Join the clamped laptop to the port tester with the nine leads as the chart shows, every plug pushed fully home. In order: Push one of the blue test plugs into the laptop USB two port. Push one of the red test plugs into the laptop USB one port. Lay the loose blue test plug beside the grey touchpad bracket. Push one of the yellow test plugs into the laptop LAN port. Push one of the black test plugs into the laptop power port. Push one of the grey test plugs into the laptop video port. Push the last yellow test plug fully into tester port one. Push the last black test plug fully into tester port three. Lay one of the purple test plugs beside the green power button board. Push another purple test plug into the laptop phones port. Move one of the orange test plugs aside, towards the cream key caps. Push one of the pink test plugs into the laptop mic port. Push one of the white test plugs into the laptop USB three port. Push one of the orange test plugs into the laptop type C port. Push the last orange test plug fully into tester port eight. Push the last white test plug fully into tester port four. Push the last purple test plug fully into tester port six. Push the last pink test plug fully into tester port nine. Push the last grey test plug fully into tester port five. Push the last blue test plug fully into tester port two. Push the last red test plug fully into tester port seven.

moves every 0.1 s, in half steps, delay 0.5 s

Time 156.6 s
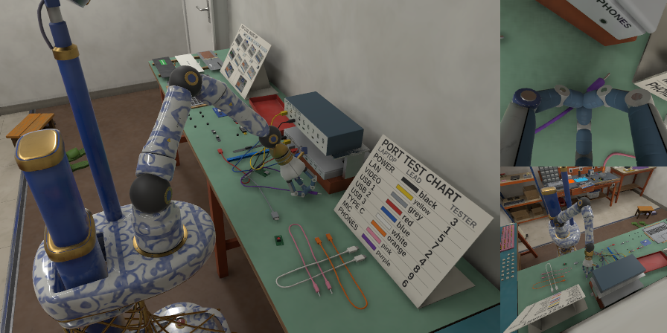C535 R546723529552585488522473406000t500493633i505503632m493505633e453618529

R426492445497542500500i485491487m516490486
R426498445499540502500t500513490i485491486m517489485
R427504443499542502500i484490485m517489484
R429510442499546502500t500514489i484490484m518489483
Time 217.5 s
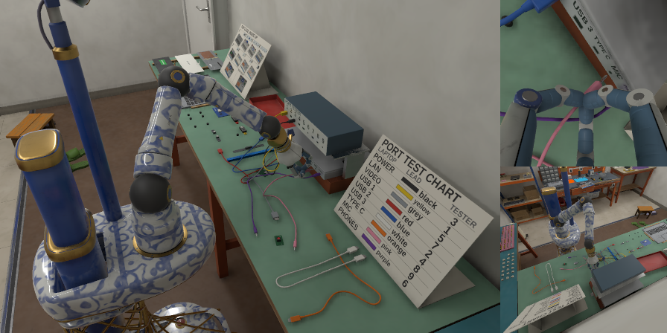C535 R544714546549585519566479428000t500493634i506504631m494507635e444619532

R512500504t500519484i481489482m523483475
R512498504t500520482i480488479m524482471
R515500504t500521481i479487478m525482470
R515500504
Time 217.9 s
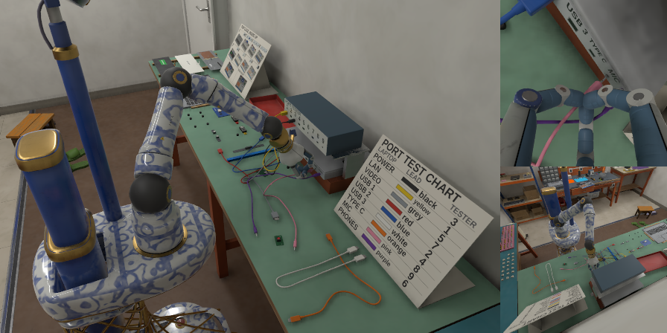C535 R546715547549585519565479427000t500493634i506504631m494507635e445620533

R516500505
R519500505
R519502505i479487477
R502500501500500500500
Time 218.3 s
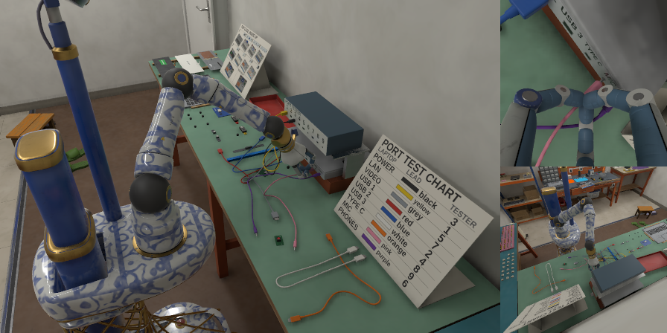C535 R548715547549585519565479427000t500493634i506504631m494507635e446621533

hold
R501502498
hold
R503502500
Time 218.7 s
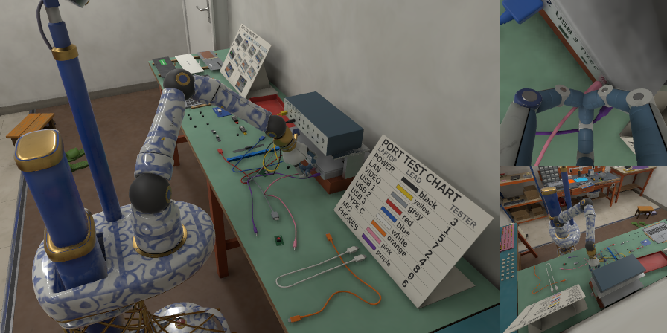C535 R549715548549585519565479427000t500493634i505504631m494507635e448622534

hold
hold
R501500498
R498500499
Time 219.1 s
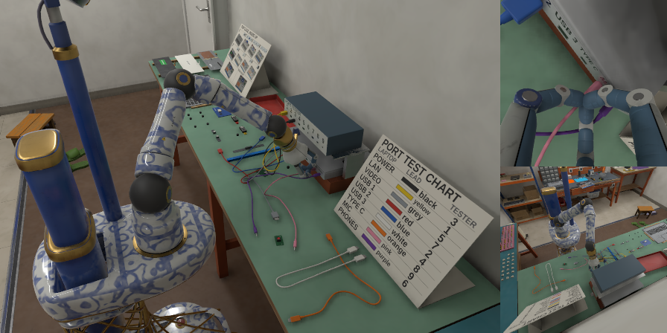C535 R549715548549585519565479427000t500493634i506504631m494507635e447622533

R497502498
Rt500520483i480488480m524482473
Rt500521481i479487478m525481470
Ri478487477
R498500499m525481469
R500500500
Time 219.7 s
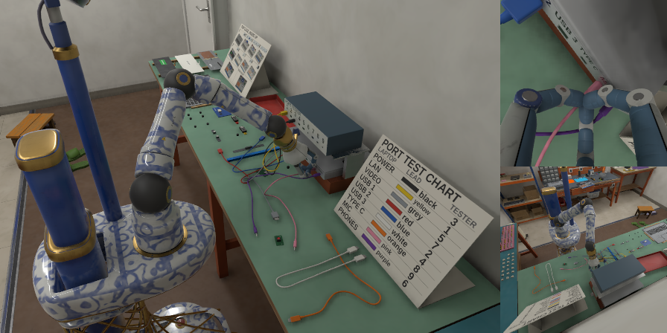C535 R549715548549585519565479427000t500493634i506504631m494507635e447622533

R504500501
R509500502i479487478m525481470
R512500504501500498500t500520482i480488479m524482471
R516500505t500521481i478487477m525481469
R519500508
R502502501500500500500
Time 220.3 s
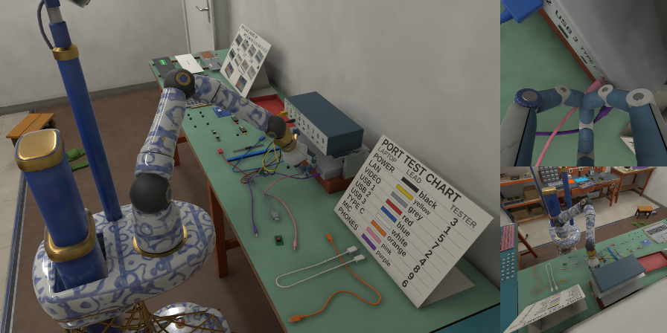C535 R549715548549585519565479427000t500493634i506504631m494508635e447622533

hold
hold
hold
hold
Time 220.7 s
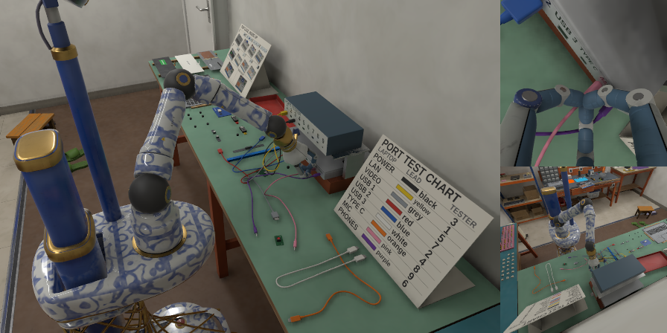C535 R549715548549585520566479428000t500493634i505504631m494507635e448622533

hold
R503500500
R501500498
R498502499
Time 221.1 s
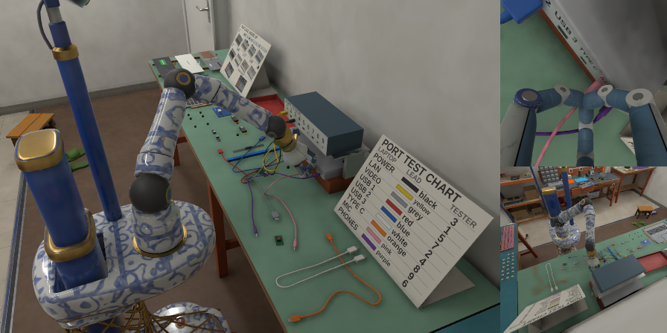C535 R549715548549585520565479427000t500493634i505504631m494507635e448621533

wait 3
Rt500519483i480488480m523483473
Rt500510490i489493490m513489484
Rt500498497i501500499m500497495
Rt500494498i506503501m495500497
Rt500493499i507504502m494500498
Rt500496500i505504502m494500499
Ri504503502m494500500
Ri503502502
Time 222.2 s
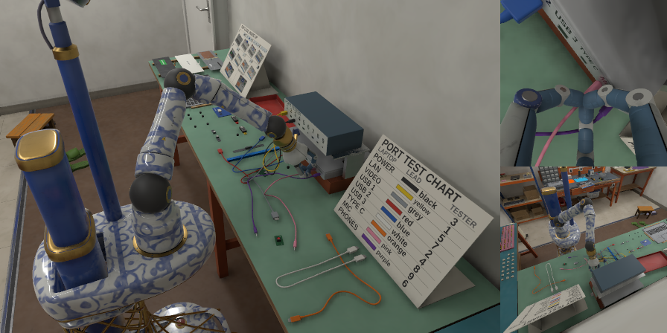C535 R549715548549585520565479427000t500493634i506504631m494507635e448621533

R498494499m496500501
R497484498
R494470495t500498500i502501500m495502501
R488458493m497502501
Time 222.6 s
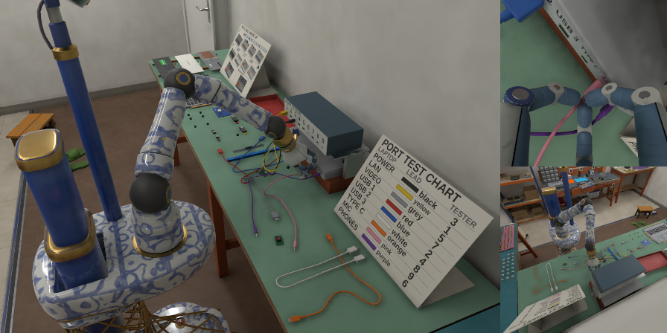C535 R549715548549585520565479428009t500486632i510506631m490507632e448621533

R483456492i501500500m500501501
R483458492
R488470496m502500500
R494486498
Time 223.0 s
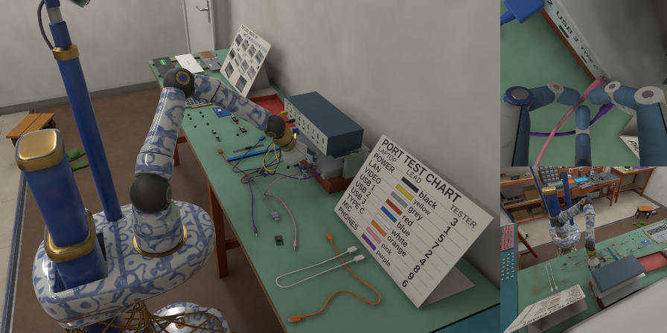C535 R549714548549585520566479428013t500486632i513508633m487506632e447620532

Rm501500500
hold
hold
R503502477e504496495
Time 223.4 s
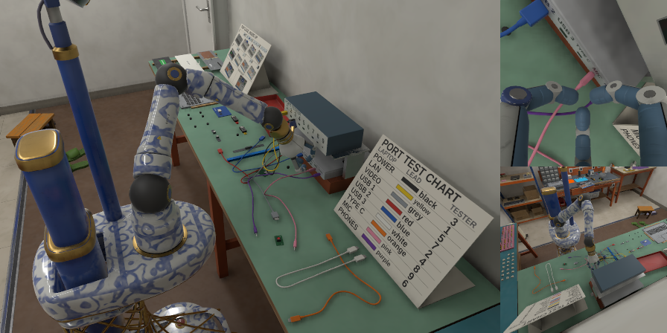C535 R546705546549585520565479427017t500485632i514508633m485508633e442615529

R507504449
R512504420498502499500
R514506401
R514508391498502499500e536470457
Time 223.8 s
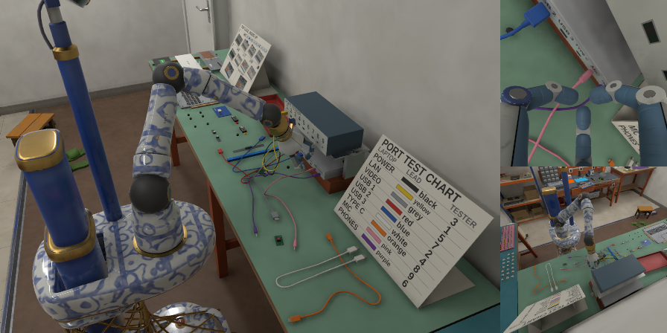C535 R545703546549585520565479427016t500485632i514508633m486508633e441614529

R515508387498502499500e539476460
R513508386497500498500e541480461
R514508384e542484462
R515510387497502500500
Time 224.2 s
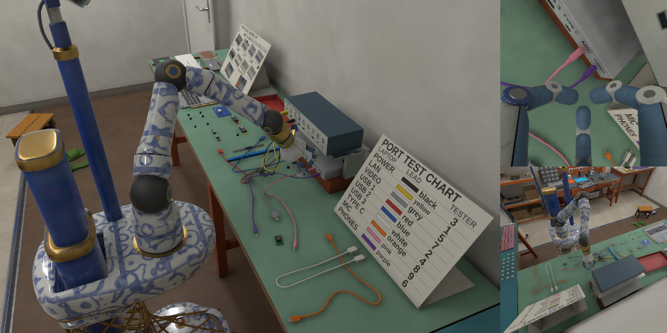C535 R547704534550585519565478427016t500485632i514508633m486508633e444611525

R515508387497502500500
R513508386497502498500
R514508384497502498500e553506471
R514510384e558514474
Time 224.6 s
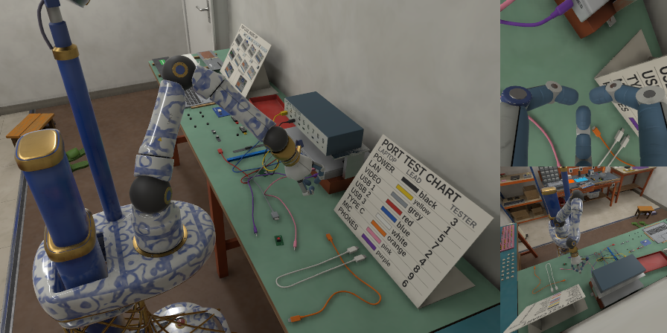C535 R549706511551584518564476427016t500485632i514508633m486508633e452606516

R515510387497502500500e561516471
R517512391497502498500e563520465
R518516400e561524467
R521524428
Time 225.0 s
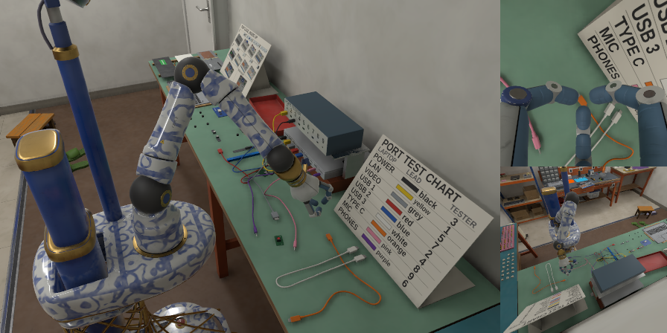C535 R552708487552584516563475427016t500485632i514508633m486508633e462604508

R519526459
R512518484
hold
hold
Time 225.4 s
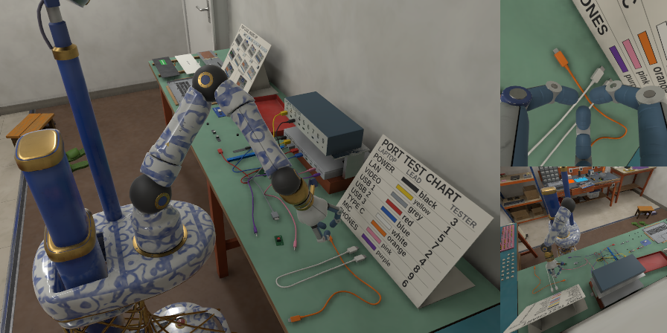C535 R555710464553584515563473427016t500485632i514508633m486508633e474607502

hold
R512506507490498497500
R526512515478494493500
R539518525467490487500
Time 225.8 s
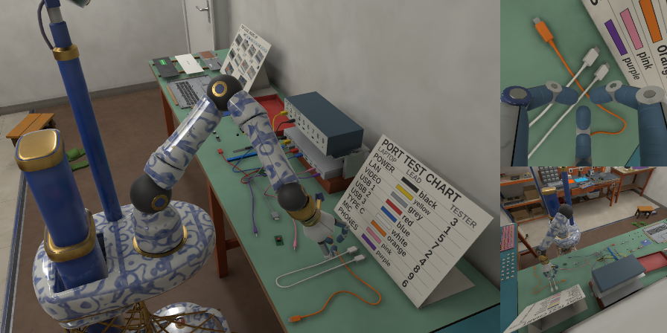C535 R558714456553584514563473427016t500485632i514508633m486508633e483613498

R546522529459488481500e497548572
R546528529459488478500e500568584
R540534526466490479500e503582581
R515534510480494487500
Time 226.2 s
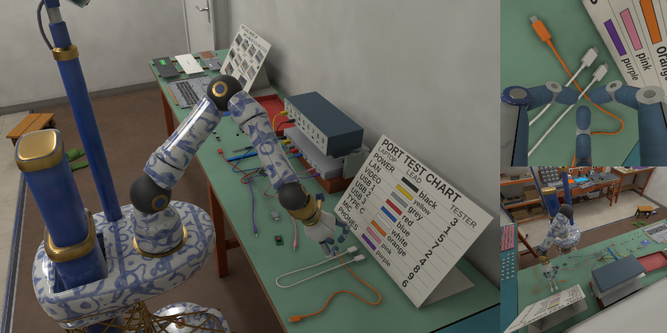C535 R559715457554584511563469429016t500485632i514508633m486508633e483613499

R491530493494496495500
R470514479504494501500
R463498476511492506500
R475482483519484515500t500499501
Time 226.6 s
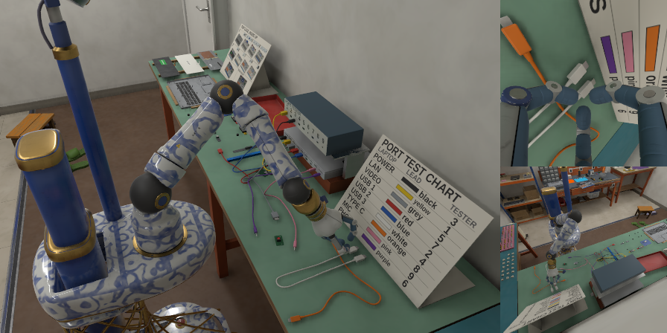C535 R569720462563577494563444446016t500485632i514508633m486508633e483622512

R495476496528476522500
R508482506533472526500
R507492511533470529500
R507496511535470530500
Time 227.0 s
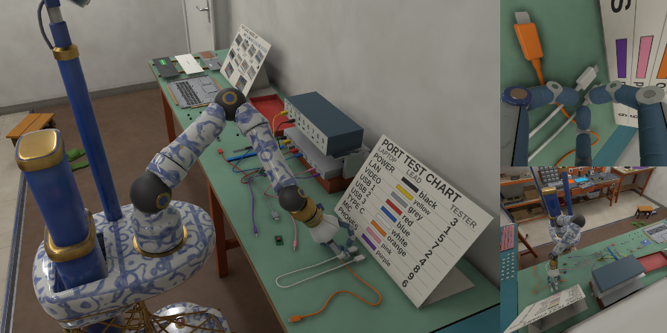C535 R567725460565575494564441450015t500485632i514508633m486508633e485631518

R507498508536470528500e555530426
R507502511536472528500
R505508509533474526500
R505522504519484515500
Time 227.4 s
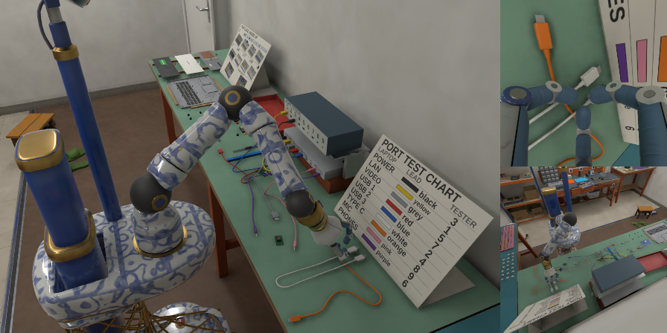C535 R565722461553583520579461452016t500484633i514508633m486508633e490623503

R505534497506496502500
R511528493492508491500
R514514488481516485500
R512506494478518483500e480486545
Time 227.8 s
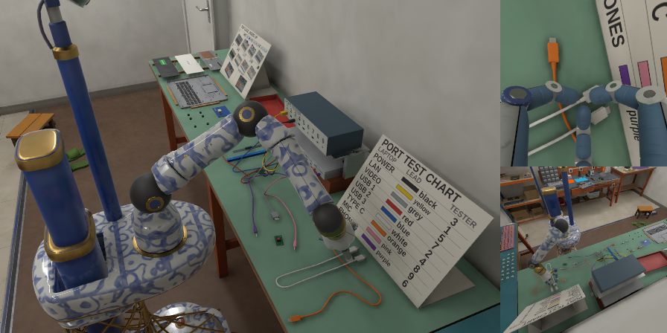C535 R566722464529582548592489463016t500484633i514508633m486508633e500628489

R507508501481516485500
R503508502484514488500
R499508504487510490500m499501501
R500506503492506494500m498501501
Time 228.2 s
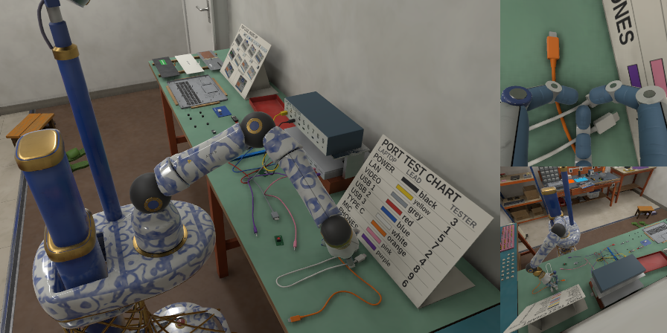C535 R567727464527581552593491465015t500484633i514508633m487507632e504633483

hold
Rm499500500
Rt500499501
Rt500502501i497499500m503498500
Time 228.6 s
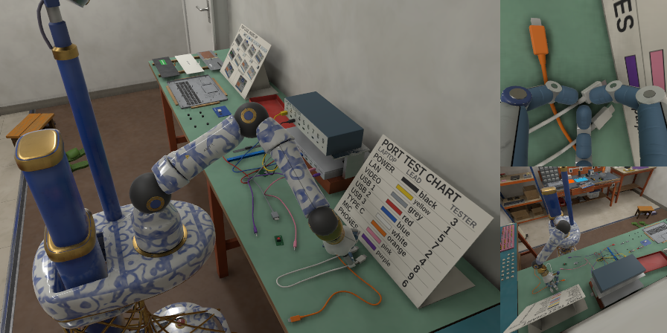C535 R569728462542584535587475457015t500485633i514508633m487508632e501630492

R502506504t500504501i495497500m505497500
Rt500505501
Rt500505500i495497500m505497500
Rt500500499i495497499m505497499
Rt500499499i497499499m505497499
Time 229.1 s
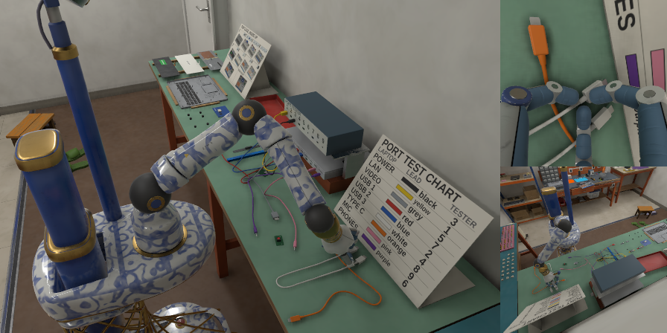C535 R569728462543584532586473456015t500485632i514508633m486508633e499629494

Rt500503498i496498497m504498497
Rt500505498i495498496m505498495
R502502501m505498495
R503496500t500505498i496498497m505497495
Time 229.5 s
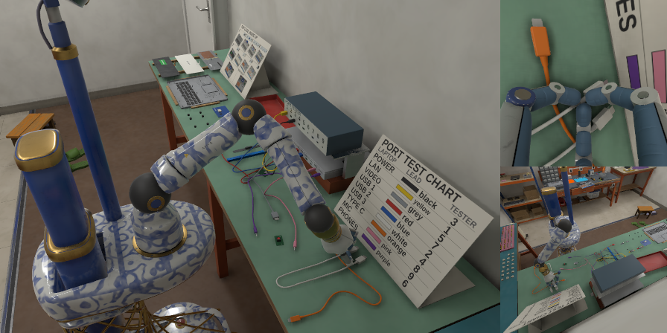C535 R569729463543584532586473456007t500488633i510506633m490506633e499629494

R503490500i496498497m506496495
R500484500t500505497i495497497m507496495
R499478502t500505497i494497496m508495494
R499476502t500506496m509495493
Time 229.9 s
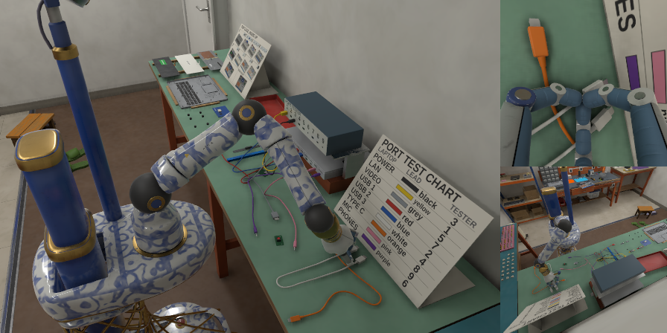C535 R569729463543584532585473456001t500490632i506503631m492505633e499629494

R502476501i493496495m510494493
R500484500t500507495m510494492
Ri492495494m511493491
Rt500508494i491495493m512493490
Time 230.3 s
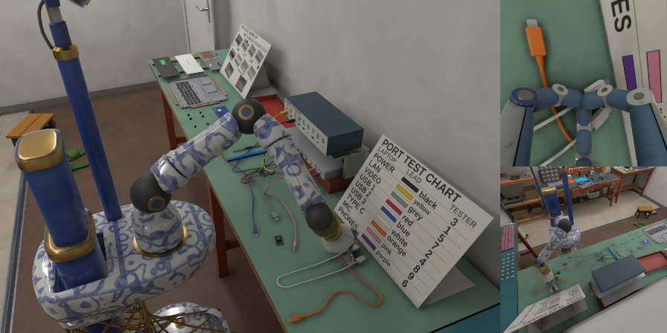C535 R569727463544584532585473456000t500491632i506503631m492505633e499628494

hold
R498496499t500509494i490494492m513492489
R491478495500504500500
R481454492500506500500t500510493i489493491m514491488e473470509
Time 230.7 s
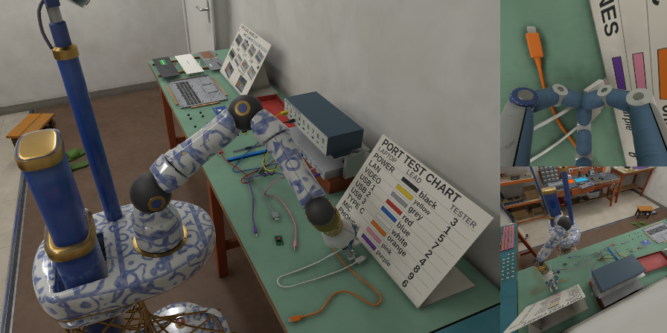C535 R569723463544584532585472456000t500491632i505503631m492505633e497626494

R470428489500508500500t500511492i488493490m515491487e457452510
R467408490500510500500i487493489m516491486e444440507
R469394488501512498500t500512491i487492488m517490485e436434501
R473390489504512498500i486492488e433440498
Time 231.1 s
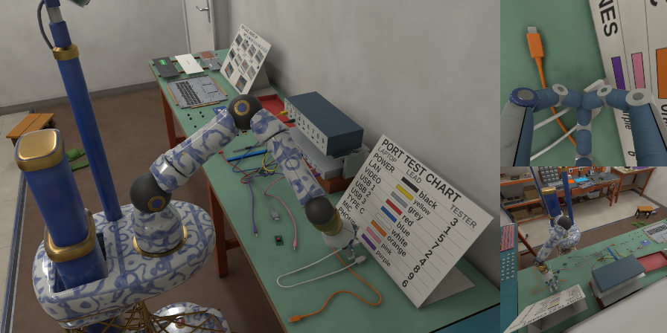C535 R569722463544584532585473456000t500491632i505503631m492505633e497625494

R477390490504512498500t500513491i485491487m518489484e432446495
R482390491502510497500t500513490i485491486m518489483e432452495
R486388492502510497500t500514489i484491485m519489482e435456495
R488386493504510495500t500515489i483490484m520488481e438462495
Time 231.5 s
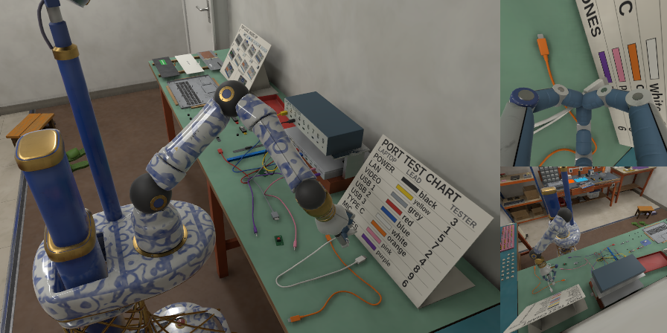C535 R564709461546584530583472451000t500492632i505503631m492505633e488616496

R489386494504512495500e443470498
R492386497502512494500t500515488i482489483m521487480e449476501
R497386500502512494500t500516487i481489481m522487478e458482502
R502386501502512494500e466488504
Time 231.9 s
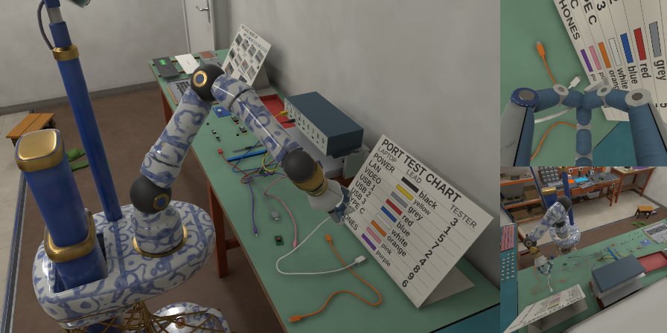C535 R559683459551582527577471443000t500492632i505503631m492505633e474604495

R505388504502510494500m521487480e476494504
R509388507503510492500t500513490i484491485m518489484e486498505
R513388510503512492500t500510492i487492488m515491487
R516388512503512492500t500508495i491494492m512492491
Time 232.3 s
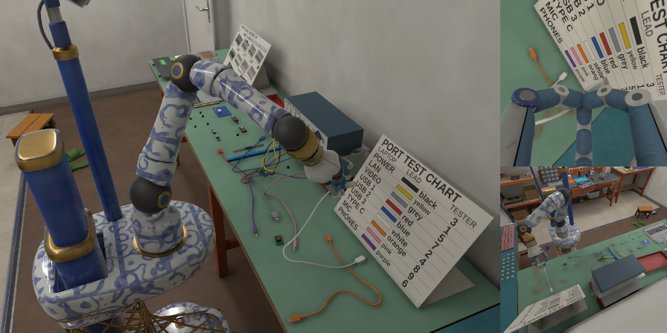C535 R557659458557579524570469436000t500492633i505503632m493505633e462598495

R517390511503510492500t500505496i494496495m509494494
R517396511502510491500t500504498i496498497m506496496
R515414510502508491500e512502494
R511438509502506494500
